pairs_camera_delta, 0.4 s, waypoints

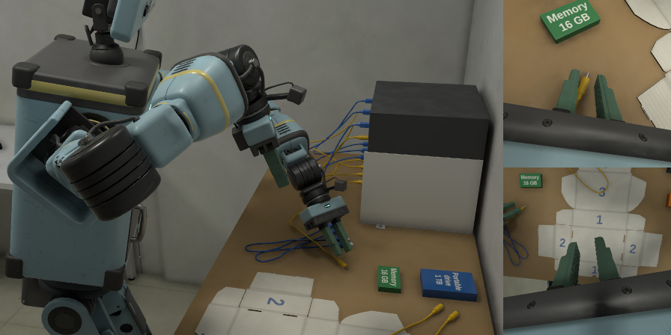R 51 16 1031, 40 84 36, 5 37 -93, 22. L 219 197 1415, 42 87 -25, -81 23 -54, 22. Base. Camera 1632, -2 -92 -39

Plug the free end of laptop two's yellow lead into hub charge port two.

R: position x=+0 y=+0 z=+0 | L: position x=+0 y=+7 z=+5 rotation rx=+0.1 ry=+8.8 rz=+3.9 | base forward=+0 left=+0 turn_left=+0.0
